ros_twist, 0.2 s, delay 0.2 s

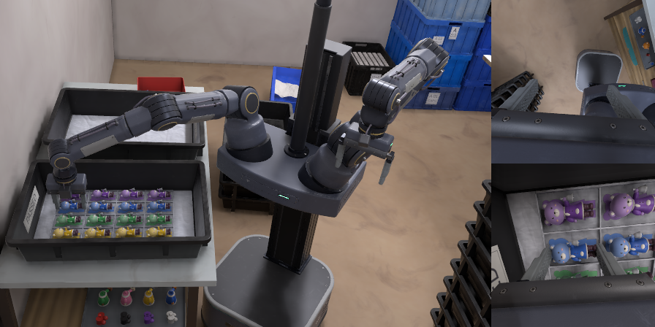R 562 -500 31, -12 -8 -99, -60 80 1, 70. L 301 301 375, 0 0 -100, 0 -100 0, 110. Base. Camera 1458 532 1184, -73 -35 -59, -50 86 9

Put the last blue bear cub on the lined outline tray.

right_twist: {linear: {x: -0.001, y: 0.002, z: 0.003}, angular: {x: 0.00, y: 0.00, z: 0.00}}
right_gripper: {position: 0.083}
left_twist: {linear: {x: 0.000, y: 0.000, z: 0.000}, angular: {x: 0.00, y: 0.00, z: 0.00}}
left_gripper: {position: 0.110}
cmd_vel: {linear: {x: 0.000, y: 0.000}, angular: {z: 0.00}}
